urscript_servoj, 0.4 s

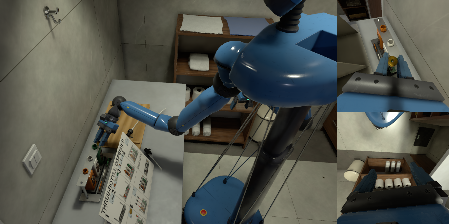R joints 5 -39 143 0 -90 22, 250 -230 959, 24 -2 -97, 45 89 9, 94. L joints 28 26 77 -48 -88 -108, 486 618 1017, -20 74 -64, 97 25 0, 27. Torso joints 775. Base. Camera -352 888 1979, 56 -49 -67, -64 -77 2
servoj([0.0908, -0.6819, 2.4979, 0.0031, -1.5734, 0.3880]) # right
rq_move(0) # right
servoj([0.4853, 0.4468, 1.3442, -0.8413, -1.5442, -1.8874]) # left
rq_move(182) # left
set_torso([0.775])
set_base([0.000, 0.000, 0.0000])

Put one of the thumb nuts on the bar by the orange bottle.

servoj([0.0894, -0.6819, 2.4980, 0.0023, -1.5735, 0.3893]) # right
servoj([0.6268, 0.5505, 1.1746, -0.8604, -1.5792, -1.7689]) # left
rq_move(215) # left
